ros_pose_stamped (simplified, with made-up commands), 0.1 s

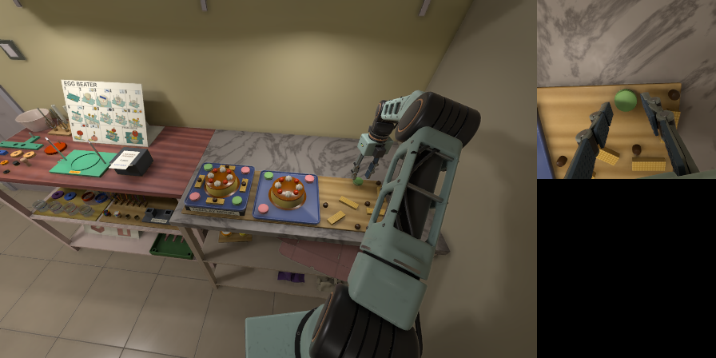R 586 -320 64, -1 0 -100, 1 -100 0, 50. Base. Camera 0 127 695, 69 -7 -72, -10 -99 0
pose: {position: {x: 0.5860, y: -0.3200, z: 0.0640}, orientation: {x: -1.000, y: -0.006, z: 0.004, w: 0.002}}
gripper: {position: 0.0498}
base: {forward: 0.0000, left: 0.0000, turn_left: 0.000}

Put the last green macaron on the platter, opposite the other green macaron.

pose: {position: {x: 0.5851, y: -0.3189, z: 0.0570}, orientation: {x: -1.000, y: -0.006, z: 0.004, w: 0.001}}
base: {forward: 0.0001, left: 0.0001, turn_left: 0.000}
